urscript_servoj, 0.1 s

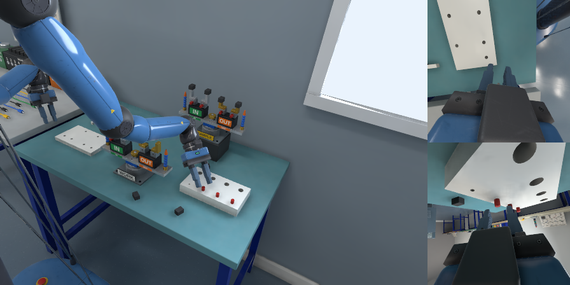R joints 11 21 52 -42 -91 -65, 452 -438 73, -35 -61 -71, 87 -50 0, 35. L joints 25 3 92 15 -108 -129, 400 304 103, -10 -32 -94, -96 29 0, 25. Torso joints 837. Base. Camera -278 -787 779, 76 34 -55, 46 -88 10
servoj([0.1879, 0.3694, 0.9144, -0.7336, -1.5955, -1.1341]) # right
rq_move(159) # right
servoj([0.4396, 0.0593, 1.6021, 0.2670, -1.8897, -2.2535]) # left
rq_move(186) # left
set_torso([0.837])
set_base([0.000, 0.000, 0.0000])

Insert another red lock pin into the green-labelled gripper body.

servoj([0.1879, 0.3952, 0.8273, -0.7331, -1.5490, -1.0922]) # right
set_base([0.000, 0.000, 0.0002])
